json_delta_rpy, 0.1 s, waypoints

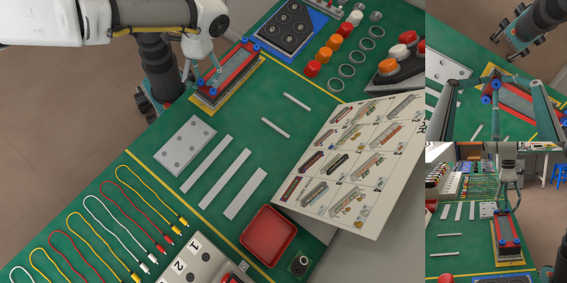R 350 42 864, 0 0 -100, -35 94 0, 31, tips 0 -21 199, 19 10 200, -20 10 200. Base. Camera 757 -139 1483, -31 17 -93, 50 87 -1

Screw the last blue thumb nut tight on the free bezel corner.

{"arm": {"position": {"x": -0.5, "y": 0.8, "z": 0.2}, "rotation": {"roll": 0.2, "pitch": 0.1, "yaw": 43.5}, "thumb": {"thumb_x": 0.0, "thumb_y": -1.1, "thumb_z": 1.0}, "index": {"index_x": 0.3, "index_y": 0.9, "index_z": 0.0}, "middle": {"middle_x": -0.1, "middle_y": 0.2, "middle_z": -0.1}}, "base": {"forward": 0.1, "left": 0.0, "turn_left": 0.0}}
